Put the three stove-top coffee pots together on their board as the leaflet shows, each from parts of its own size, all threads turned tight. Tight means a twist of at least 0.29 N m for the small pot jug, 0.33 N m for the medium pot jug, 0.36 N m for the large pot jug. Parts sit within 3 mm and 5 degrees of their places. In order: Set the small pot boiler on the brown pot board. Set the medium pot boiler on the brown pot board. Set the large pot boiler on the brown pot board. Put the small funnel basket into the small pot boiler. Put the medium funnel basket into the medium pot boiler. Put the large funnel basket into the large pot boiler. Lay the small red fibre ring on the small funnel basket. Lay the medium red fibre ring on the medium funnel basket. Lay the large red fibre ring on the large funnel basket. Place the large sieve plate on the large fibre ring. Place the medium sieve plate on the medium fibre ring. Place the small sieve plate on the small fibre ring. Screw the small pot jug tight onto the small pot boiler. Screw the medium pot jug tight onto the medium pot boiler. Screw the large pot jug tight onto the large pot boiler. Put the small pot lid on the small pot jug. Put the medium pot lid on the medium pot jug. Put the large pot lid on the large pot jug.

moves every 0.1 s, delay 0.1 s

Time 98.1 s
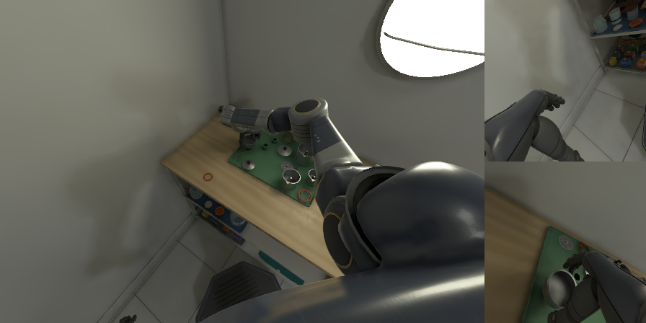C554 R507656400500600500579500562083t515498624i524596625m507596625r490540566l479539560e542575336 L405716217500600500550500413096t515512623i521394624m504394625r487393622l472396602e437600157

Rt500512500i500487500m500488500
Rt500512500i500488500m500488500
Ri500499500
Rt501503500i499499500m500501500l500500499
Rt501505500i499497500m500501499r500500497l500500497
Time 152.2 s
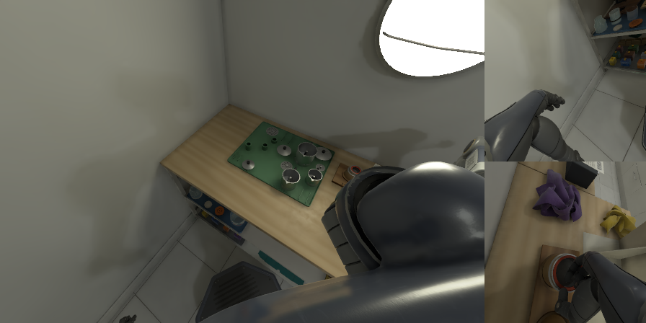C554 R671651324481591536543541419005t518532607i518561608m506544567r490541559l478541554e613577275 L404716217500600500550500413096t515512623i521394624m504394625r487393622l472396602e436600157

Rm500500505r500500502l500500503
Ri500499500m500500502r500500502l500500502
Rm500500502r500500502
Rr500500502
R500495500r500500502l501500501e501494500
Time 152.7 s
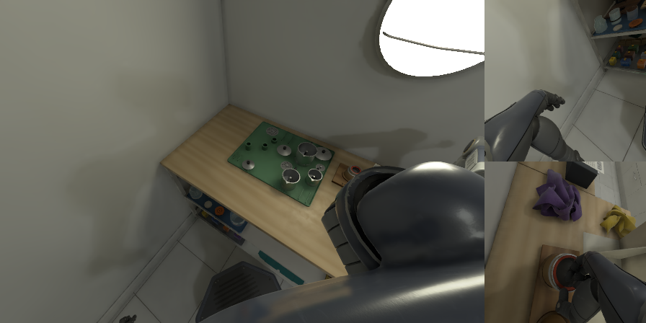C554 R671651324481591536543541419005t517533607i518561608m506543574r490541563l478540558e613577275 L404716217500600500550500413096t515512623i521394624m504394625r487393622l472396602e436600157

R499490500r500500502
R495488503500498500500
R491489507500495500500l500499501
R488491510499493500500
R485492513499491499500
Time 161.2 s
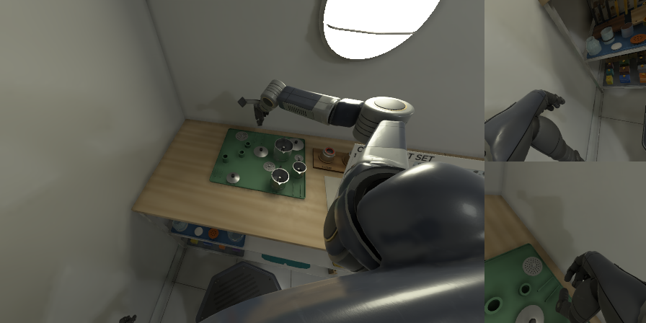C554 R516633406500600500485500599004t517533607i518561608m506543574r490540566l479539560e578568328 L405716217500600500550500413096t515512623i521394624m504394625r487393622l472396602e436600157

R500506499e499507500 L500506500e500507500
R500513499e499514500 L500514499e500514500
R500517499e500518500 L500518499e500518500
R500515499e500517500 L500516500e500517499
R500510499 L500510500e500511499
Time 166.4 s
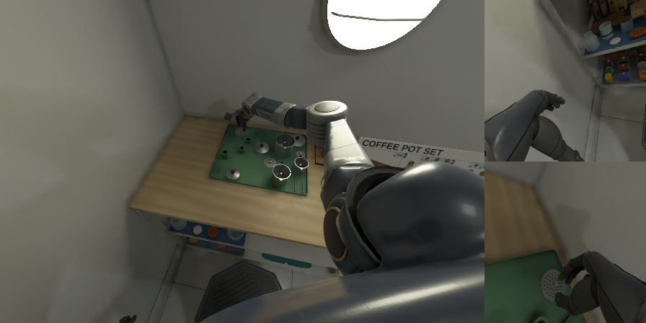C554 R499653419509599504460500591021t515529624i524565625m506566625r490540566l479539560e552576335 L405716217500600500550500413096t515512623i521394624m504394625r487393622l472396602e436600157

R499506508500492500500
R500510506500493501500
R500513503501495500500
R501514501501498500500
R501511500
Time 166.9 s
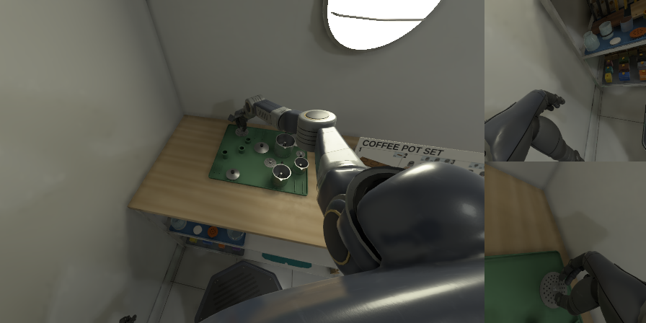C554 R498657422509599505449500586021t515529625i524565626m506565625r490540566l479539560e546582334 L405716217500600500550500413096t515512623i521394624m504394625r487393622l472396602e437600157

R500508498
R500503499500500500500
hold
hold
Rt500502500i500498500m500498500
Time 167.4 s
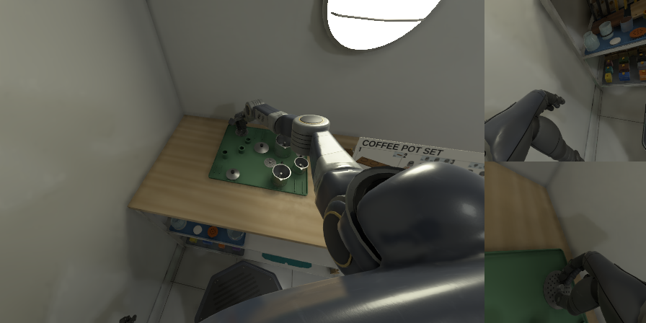C554 R498661423508600505448500586020t515529625i524564625m506565625r490540566l479539560e544584334 L405716217500600500550500413096t515512623i521394624m504394625r487393622l472396602e437600157

Rt500505500i500495500m500495500
Rt500505500m500495500
Rt500505500i500494500m500495500
Rt500505500i500494500m500495500
Rt500501500i500494500m500495500
Ri500493500m500494500
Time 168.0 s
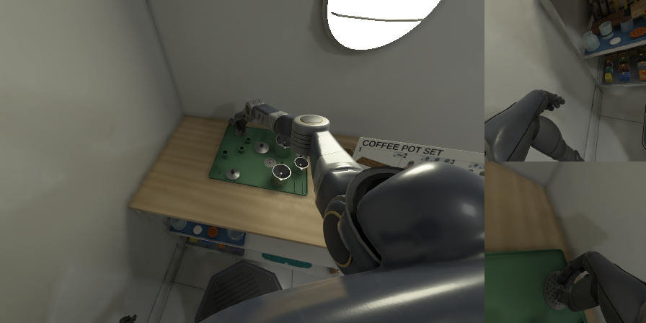C554 R498661423508600506448499586009t515534625i524559626m506558626r490540566l479539560e544584334 L405716217500600500550500413096t515512623i521394624m504394625r487393622l472396602e437600157

Ri500493499m500494499
Rt500507498i499497498m500499498
Rt501513496i498496497m500498497r500500498l500501498
Rt501518494i498495497m500497497r500500497l501500497
Ri498494498m500495498l501501497
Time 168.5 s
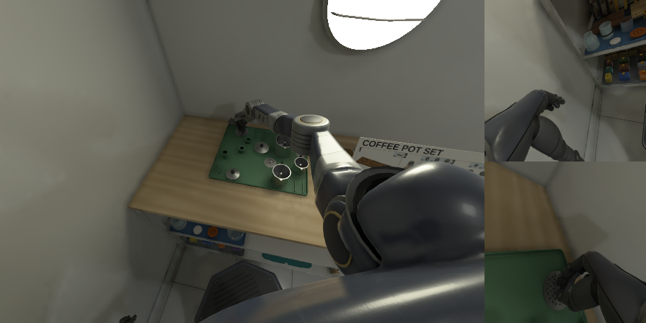C554 R498661423508600505448500586004t515535625i524554626m506553625r490540566l479539560e544584334 L405716217500600500550500413096t515512623i521394624m504394625r487393622l472396602e437600157

Rt502515495i498493498r500500497l501501497
Rt502514495r500500497
Rl500500498
Rm499494497r500500497l500500498
R502493498e506492503
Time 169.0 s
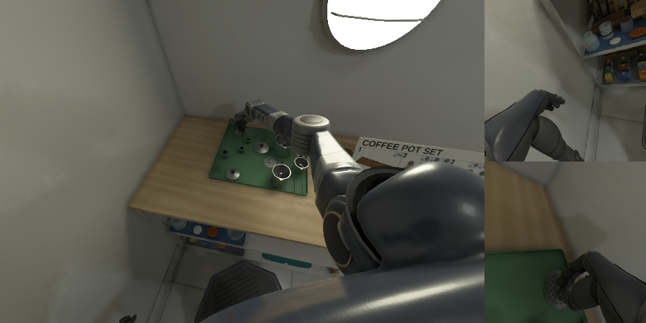C554 R498661423508600505448500586002t515537624i524555626m507554625r490540561l479540555e544584334 L405716217500600500550500413096t515512623i521394624m504394625r487393622l472396602e436600157

R504481498500501500500r500501497l500501498
R514469496500505500500
R527463490500509500500
R539466485500513500500i499492497m500495498r499501499l500501498
R545472483500515500500e544470492
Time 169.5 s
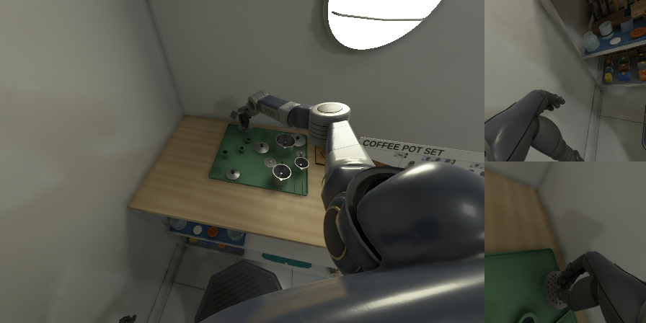C554 R504649420509599505455500589002t515538624i523556626m506554624r490541557l479541552e557574335 L405716217500600500550500413096t515512623i521394624m504394625r487393622l472396602e437600156

R548478483499516500500e539473489
R549481483499517500500t501513496r500501499e535477487
R549483483499517500500e533479484
R549485482500517500500e530482483
R550487482500517500500e528485482
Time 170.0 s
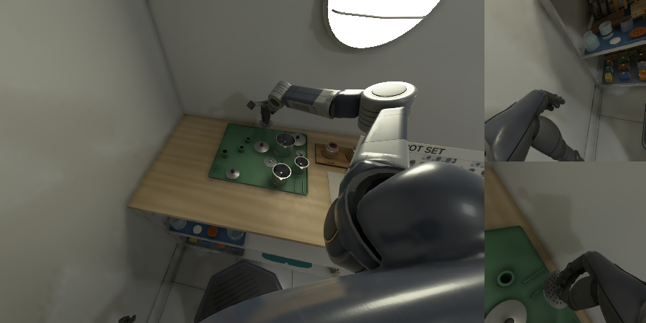C554 R530637411510600502484500599001t515538624i525555626m506553624r490542556l478542551e578559328 L405715217500600500550500414096t515512623i521394624m504394625r487393622l472396602e436600156

R550489482499517500500i497491496e526486480
R550489482499517500500
R550490482500517500500
R550490483500517499500
R551492482499517500500e518488479
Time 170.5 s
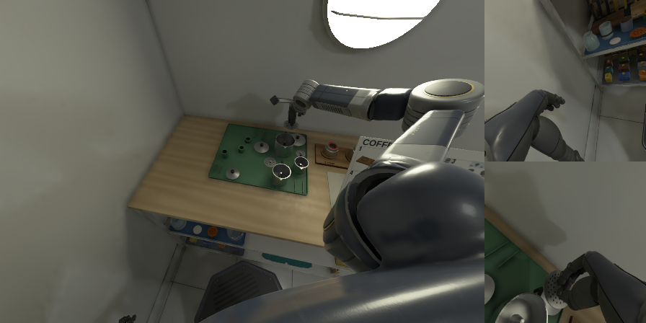C554 R558631402509600499516499599001t515538624i524556626m506553624r490542556l478542551e593552317 L405715217500600500550500413096t515512623i521394624m504394625r487393622l472396602e436600156

R551492482500517500500
R551493481500517500500
R550494482499517500500
R550494482499518499500e511494482
R550495482500518499500e510493482
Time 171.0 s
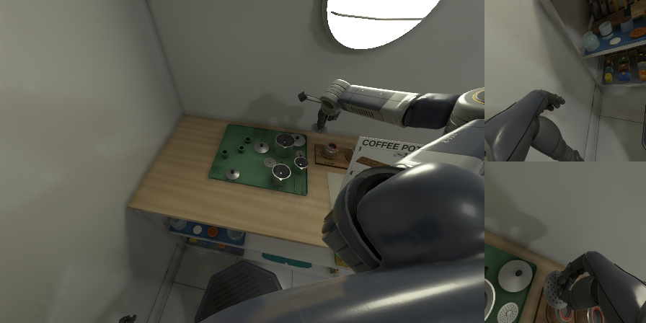C554 R586628392508600496547500588001t515538624i524556626m506553624r490542556l478542551e602549305 L404716217500600500550500413096t515512623i521394624m504394625r487393622l472396602e436600157

R551496482500517500500e509494483
R551496482500517500500
R551497481500517499500
R551498481500517499500
R551498482500518500500e505502490
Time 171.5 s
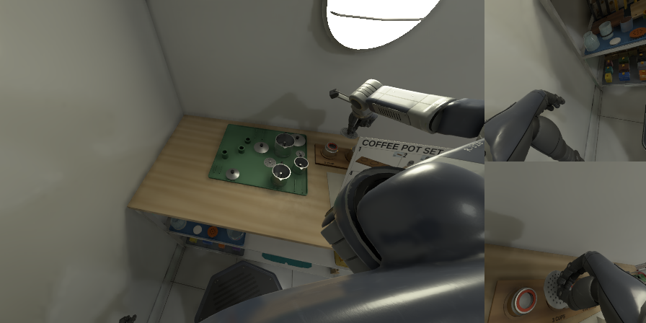C554 R614626383507600493574500567001t515538624i524556626m506553624r490542556l478542551e607547296 L404716217500600500550500413096t515512623i521394624m504394625r487393622l472396602e436600157

R550499482500518500500e503501494
R550500482500517500500
R550501482500517500500m500497499
R550502481500517499500
R547504483500516499500
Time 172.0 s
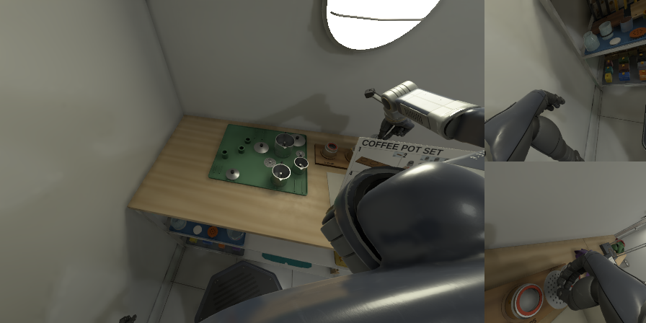C554 R639626374504600491591500542001t515538624i524556626m506553624r490542556l478542551e610550292 L404716217500600500550500413096t515512623i521394624m504394625r487393622l472396602e436600157

R542506485500515499500e498513509
R532508488500511499500e497511508
R521510492500507499500e497511506
R510507496500504500500e497507505
R503501498
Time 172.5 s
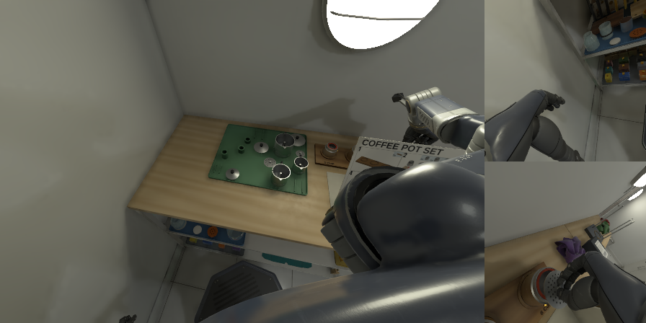C554 R662631366502599490599500516001t515538624i524556626m506553625r490542556l478542551e609557295 L404716217500600500550500413096t515512623i521394624m504394625r487393622l472396602e436600157

R500499499500500499500
hold
hold
R500503501
R503508504
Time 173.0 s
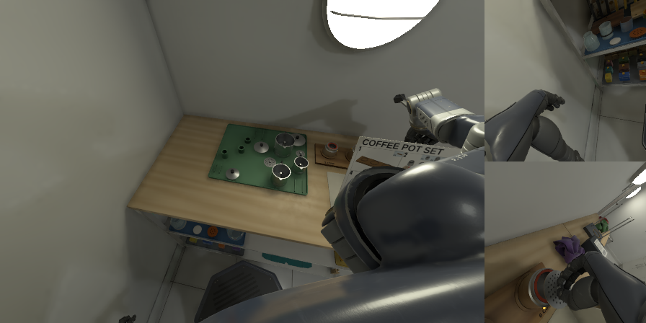C554 R664631366502599490599499515001t515538624i524556626m506553625r490542556l478542551e608557296 L404715217500600500550500413096t515512623i521394624m504394625r487393622l472396602e436600157

R503511506
R503511504
R501509502
R500506500
R499505499
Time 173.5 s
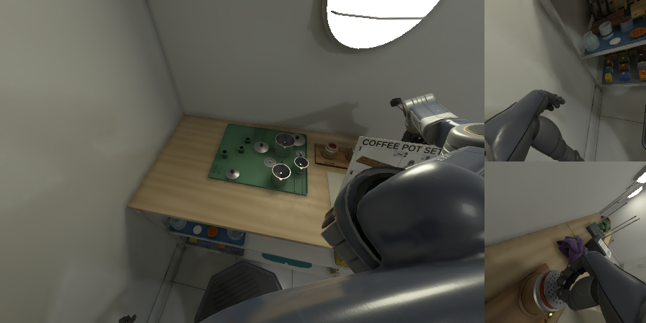C554 R665637368502599490599500515001t515538624i524556626m506553625r490542556l478542551e606562300 L404715217500600500550500413096t515512623i521394624m504394625r487393622l472396602e436600156

R500504499
R499502501
R498500503
R497500501
R496500497
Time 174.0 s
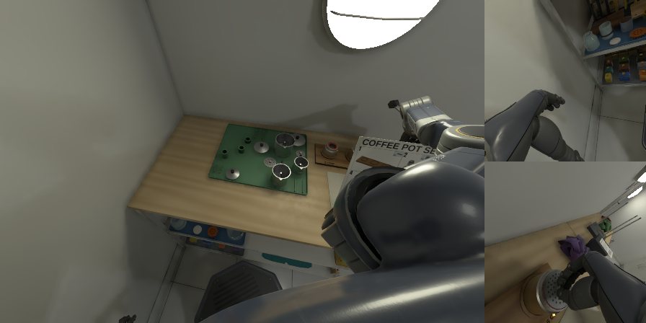C554 R665638369502599490599499515001t515538624i524555625m506553624r490542556l478542551e606564301 L404715217500600500550500413096t515512623i521394624m504394625r487393622l472396602e436600157

R499500494
R503500494
R505500497
R505500501
R501500503
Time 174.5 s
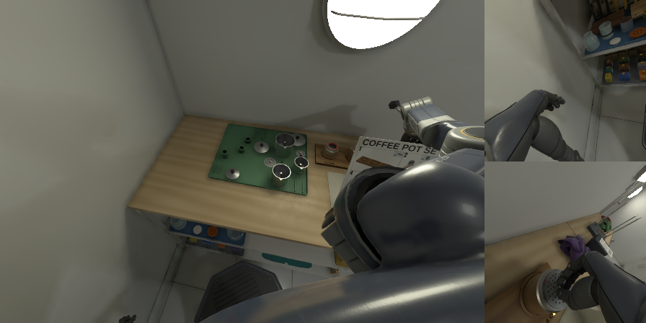C554 R666638368502600490599499515001t516538624i524556625m506552624r490542556l478542551e607564300 L405715217500600500550500413096t515512623i521394624m504394625r487393622l472396602e436600157

R497501503
Rm500499499
R499500497
hold
hold
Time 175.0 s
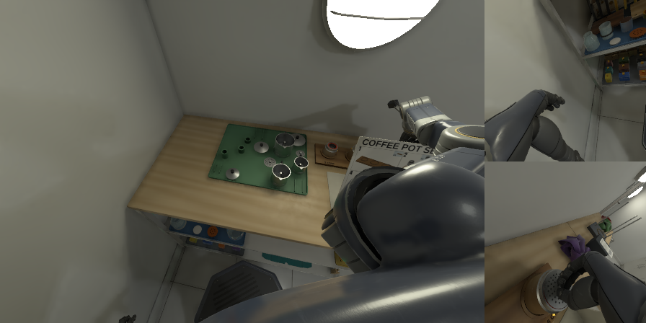C554 R665639369502599490599499515001t516538624i524556625m506553624r490542556l478542551e606564301 L404715217500600500550500413096t515512623i521394624m504394625r487393622l472396602e436600157

Rt500512496i498491497
R500499498t500505498i499496499m500499500
Rt500499500i500501500m500501500
Rt500498500i500502500m500502500
R500499499t500497500i500503500m500504500
Rt500497500i500504500m500505500
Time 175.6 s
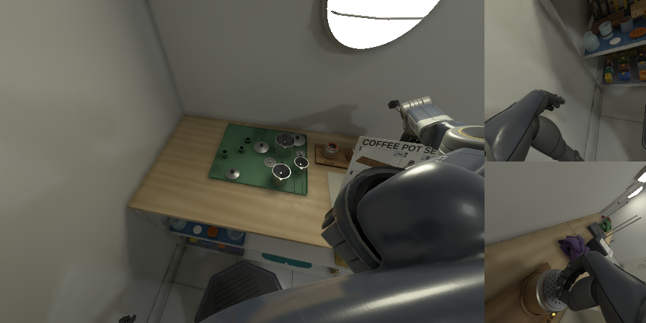C554 R665639368502599490599499515004t516536625i524557626m506553624r490542556l478542551e606564300 L404715217500600500550500413096t515512623i521394624m504394625r487393622l472396602e436600157

Rt500494500i500507500m500508501r500498502l500499501
Ri500507500m500507501r500498506l501498505
Rt500497500i500506500r500500505l500498504
Rr500500503l501498504
Ri499500500m500501500r500500502l500499505
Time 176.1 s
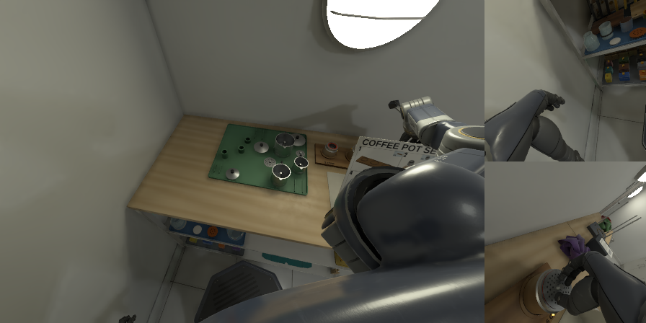C554 R665639368502599490599499515019t515530625i524565626m506563625r490541561l479540554e606564300 L404715217500600500550500413096t515512623i521394624m504394625r487393622l472396602e436600157

Ri500498500r500500502
R499497499r500500502
R499496499r500500502
Rr500500502
R500498499r500500502
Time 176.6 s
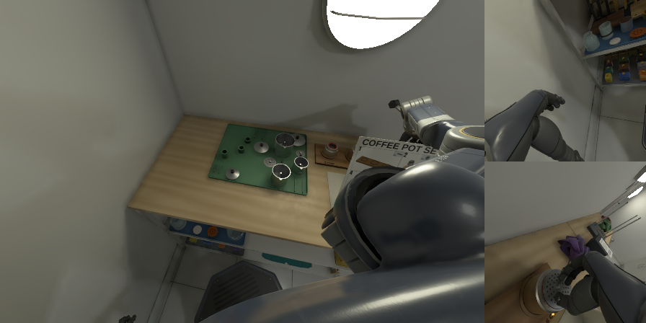C554 R665638368502599490599499515019t516530625i524564625m506564625r490541564l478539559e606564300 L404715217500600500550500413096t515512623i521394624m504394625r487393622l472396602e436600157

hold
Rr500499501
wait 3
R499498500
hold
hold
R496489500t499499500i500501500m500501500
R492479501501501500500
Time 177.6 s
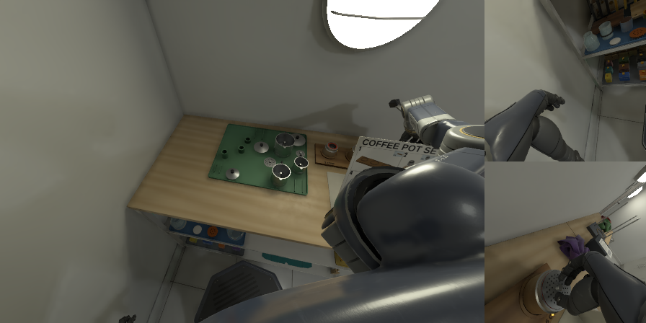C554 R665637368502599490599499515019t516530625i524564625m506564625r490540566l478539559e606564300 L404715217500600500550500413096t515512623i521394624m504394625r487393622l472396602e436600157

R477478505e502479497
R460483510501502500500e499477500
R451488512501503501500
R449492512501503501500
R450494511501503500500
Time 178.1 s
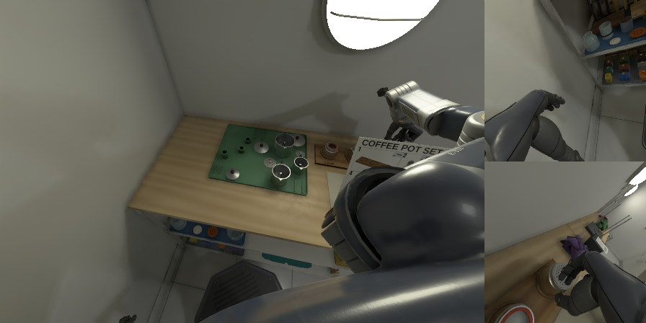C554 R647629373502600492599499511021t515529625i524565625m506565625r490540566l478539559e607554299 L404716217500600500550500413096t515512623i521394624m504394625r487393622l472396602e436600157

R450495509501503500500e493492511
R449496508500503501500e491492512
R448497507500503501500e490494513
R448498505501503501500e490496514
R449498504501503501500e489496514
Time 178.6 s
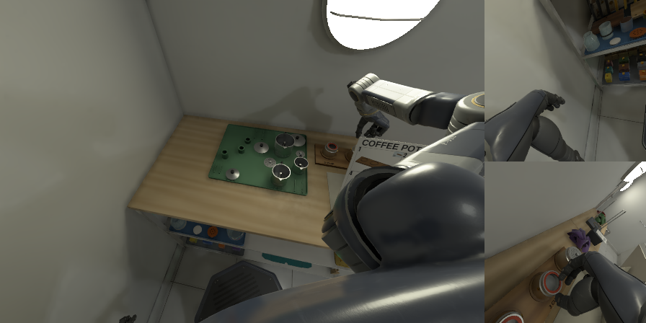C554 R619627378501600494600499506021t515529625i524565625m506565625r490540566l478539559e603550305 L404716217500600500550500413096t515512623i521394624m504394625r487393622l472396602e436600157

R449498503501502500500e487496516
R448500502501502500500
R448501500501503501500
R449501499501503501500e484503518
R449502498501503500500e481501519
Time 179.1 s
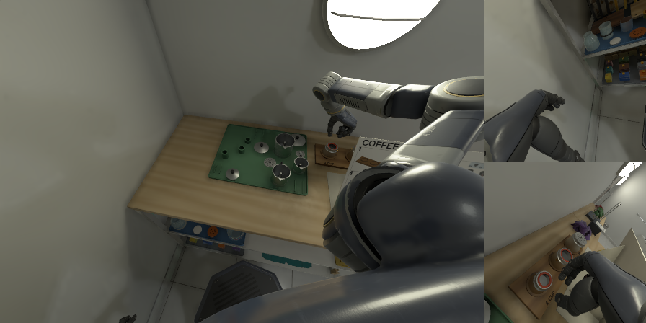C554 R591627379500600496600500500021t515529625i524565625m506565625r490540566l478539559e596549313 L404716217500600500550500413096t515512623i521394624m504394625r487393622l472396602e436600157

R449502497501503500500e481504518
R449504495501503501500e480506518
R449505494501503501500e477507519
R450506492500503500500e476509518
R450507491500502500500e475510517
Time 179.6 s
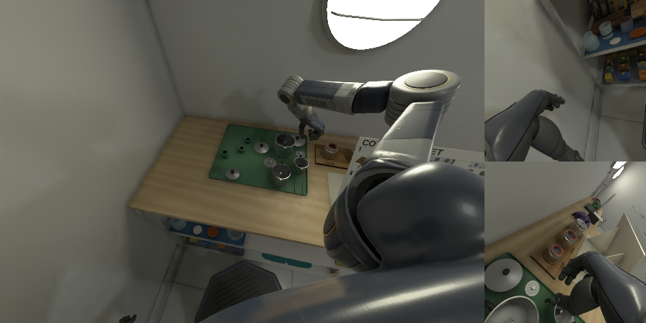C554 R563629377500600498600500495021t515529625i524565625m506565625r490540566l478539559e585552324 L405716217500600500550500413096t515512623i521394624m504394625r487393622l472396602e436600157

R451509491501502500500e472510517
R452512490501503500500e472513515
R454517489501503500500e471517514
R458523489501502501500e472519511
R472530492e477521508
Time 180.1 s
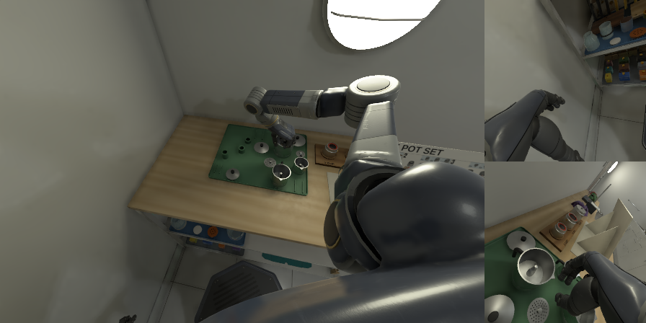C554 R536637372500600500599500490021t515529625i524565625m506565625r490540566l478539559e569559333 L405716217500600500550500414096t515512623i521394624m504394625r487393622l472396602e436600157

R487534495500501500500e484521504
R496530497
R499521499
R501512499
hold
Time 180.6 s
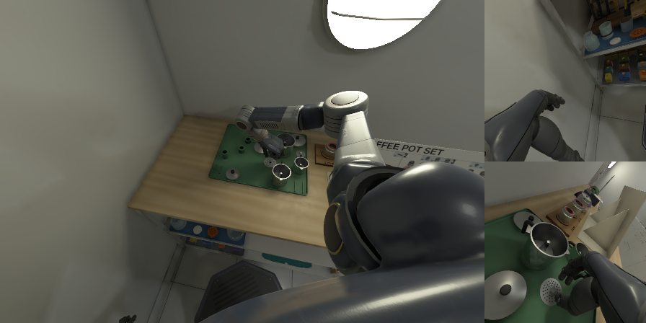C554 R530652371500600500599500488021t515529625i524565625m506565625r490540566l478539559e561569335 L405716217500600500550500413096t515512623i521394624m504394625r487393622l472396602e436600157

hold
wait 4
R501500500
hold
hold
hold
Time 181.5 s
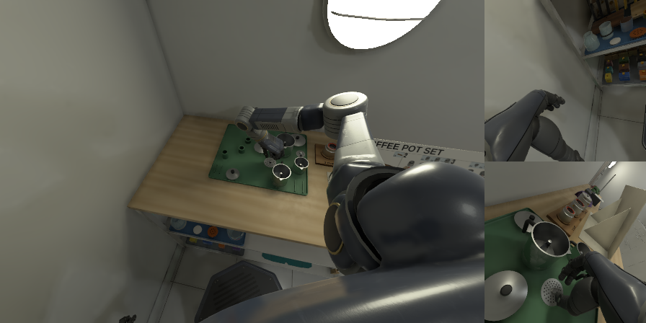C554 R531652371500600500599500489021t515529625i524565625m506565625r490540566l478539559e561569335 L405716217500600500550500413096t515512623i521394624m504394625r487393622l472396602e436600157

R501507499
R501515499
R501516499
R500513499
R500510499
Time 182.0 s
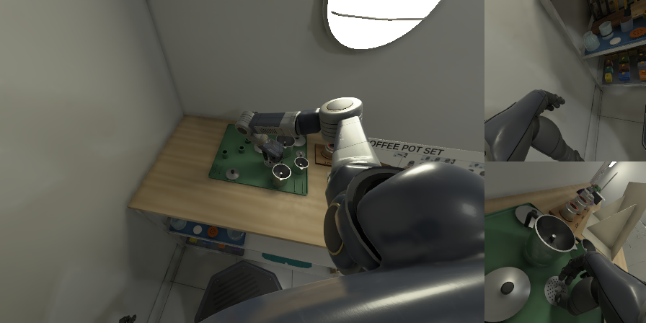C554 R531658371500600500599500489021t515529625i524565625m506565625r490540566l478539559e560573334 L405716217500600500550500413096t515512623i521394624m504394625r487393622l472396602e436600157

R501507499
R501504499
hold
hold
Rt500506500i500495500m500495500
hold
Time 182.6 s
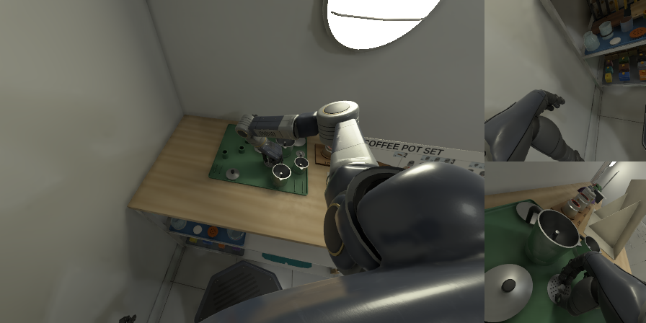C554 R531661371500600500599500489021t515529624i524565625m506564625r490540566l478539559e559575334 L405716217500600500550500413096t515512623i521394624m504394625r487393622l472396602e436600157

Ri500494500
Rt500506500i500494500m500495500
Rt500506500i500494500m500495500
Rt500506500i500494500m500495500
Rt500507500i500494500m500501500
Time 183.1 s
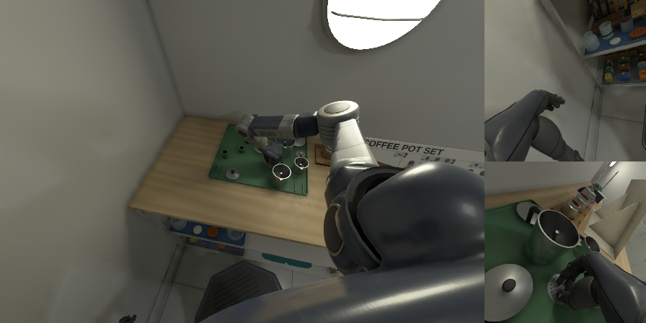C554 R531660371500600500599500489006t515536625i524556626m506557626r490540566l478539559e559575334 L405716217500600500550500413096t515512623i521394624m504394625r487393622l472396602e436600157

Rt501505498i499498499m500498499
Rt501510496i498496498m500495498r500500499l501500499
Rt502515494i498494497m500492497r500500497l501500497
Rt502516494i498493497m500492496
Rr500500497
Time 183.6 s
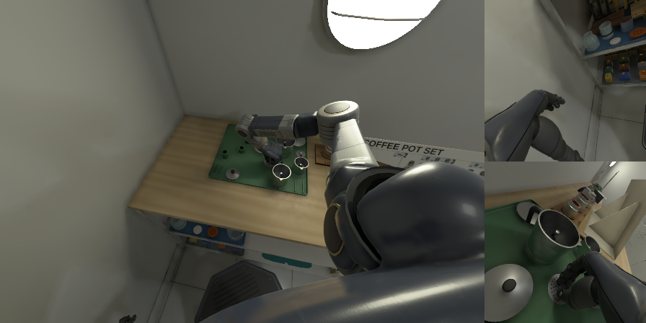C554 R531661371500600500599500489002t514538624i524554626m506556626r490540564l479539558e559575334 L405716217500600500550500413096t515512623i521394624m504394625r487393622l472396602e436600157

Rt502515495r500500497l501501497
hold
Rr500500497
R501494499r500500497l500500498e500493501
R501483499
R500469500
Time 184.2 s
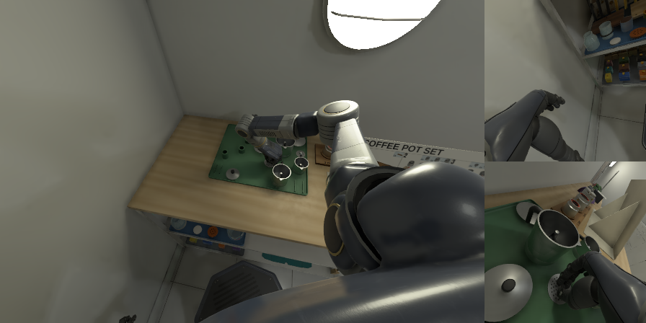C554 R531660371500600500599500489002t515538624i524554626m507557625r490540560l479540554e559574334 L405716217500600500550500414096t515512623i521394624m504394625r487393622l472396602e436600157

R500456500r500501498l500501498
R506451501e513471499
R517455505e518471496
R530466510t502514495r499501499l500501499e521478493
R541479514e526484489
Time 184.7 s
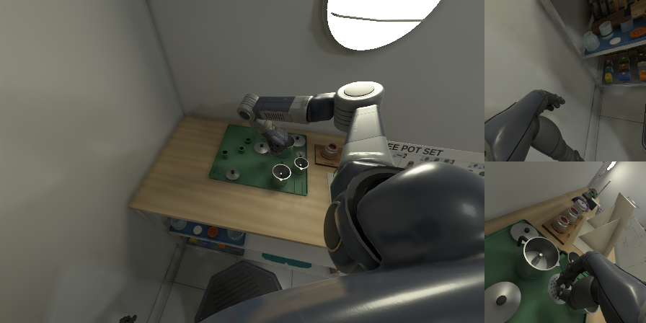C554 R534638372500600500599500489002t515538624i524554626m507557625r491541557l479541551e566561334 L405716217500600500550500413096t515512623i521394624m504394625r487393622l472396602e437600157

R548488515e526489488
R551494513m499492496r500502499e525490487
R552496511
R552498508
R552500505
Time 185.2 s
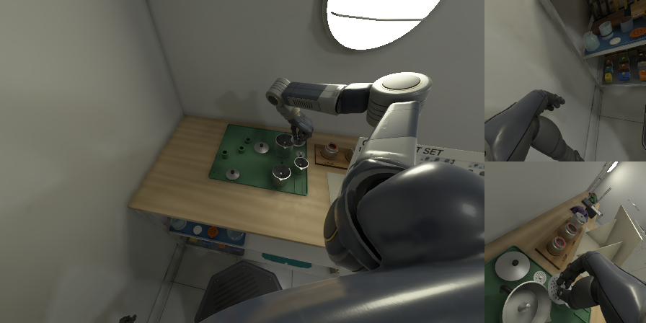C554 R560632380500600500599500489002t515538624i524554626m506557625r490543556l478542551e580555327 L405716217500600500550500413096t515512623i521394624m504394625r487393622l472396602e436600157

R552501503e522496483
R552502501e520495483
R552503499e520499482
R552504496e520501481
R552504493e519502481
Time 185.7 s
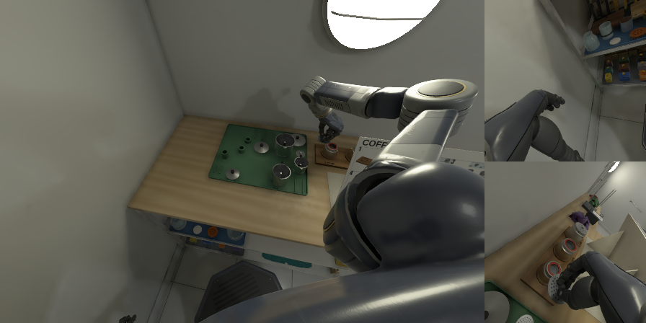C554 R589632382500600500599500489002t515538624i524554626m506557625r490543556l478542550e592554318 L405716217500600500550500413096t515512623i521394624m504394625r487393622l472396602e436600157

R552504491e518501480
R550505488501500500500e517502481
R547505487e515502482
R543505487e513502482
R535504488e510504487
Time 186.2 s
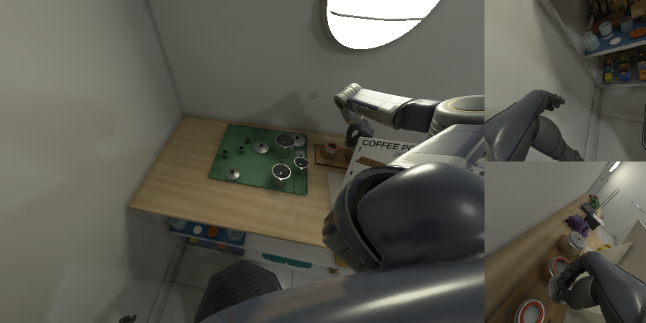C554 R616636377500600500599500489002t515538624i524554626m506557625r490543556l478542550e601555308 L404716217500600500550500413096t515512623i521394624m504394625r487393622l472396602e436600157

R526503490e507501489
R516501493
R506499496
hold
hold
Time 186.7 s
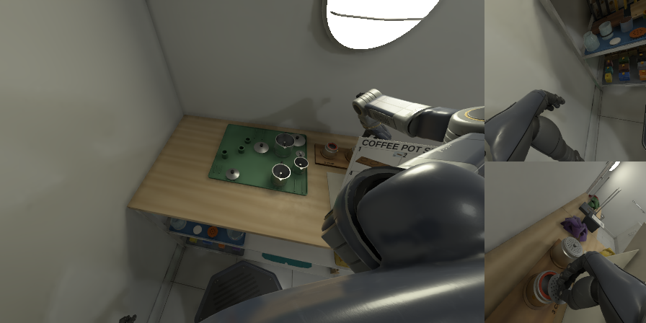C554 R629638373500600501599500489002t515538624i524554626m506557625r490543556l478542550e604556303 L404716217500600500550500413096t515512623i521394624m504394625r487393622l472396602e436600157

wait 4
R499499500t501513495
hold
R499499499
hold
R500499499
R502501503
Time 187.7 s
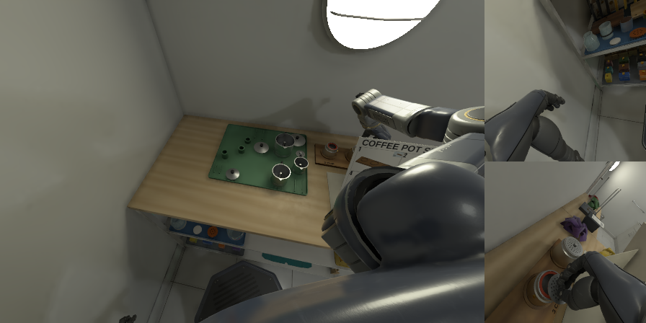C554 R629638373500600501599500489002t515538624i524554625m506556625r490543556l478542550e604556303 L404716217500600500550500413096t515512623i521394624m504394625r487393622l472396602e436600157

R504504507
R504506507
R503508505
R501507502
R500505499
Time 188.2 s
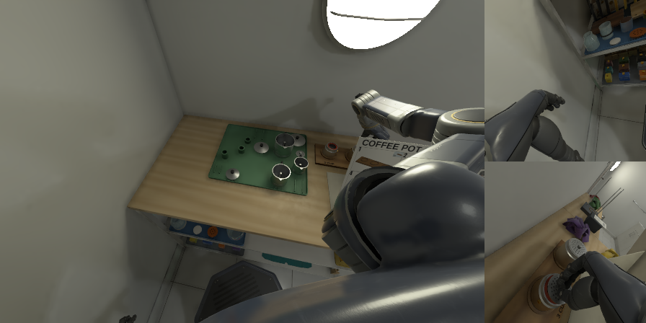C554 R630640376500600500599500489002t515538624i524554625m506556625r490543556l478542550e603559306 L404716217500600500550500413096t515512623i521394624m504394625r487393622l472396602e436600157

R499504499
R500503499
R499501501
R498500503
R497499500
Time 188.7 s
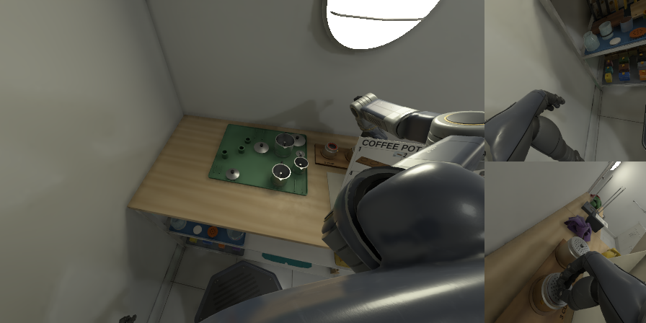C554 R631643376500600501599500489002t515538624i524554625m506556625r490543556l478542550e602561306 L404716217500600500550500413096t515512623i521394624m504394625r487393622l472396602e436600157

R497500496
R501500494
R503499494
R505500498
R505500502t500513496
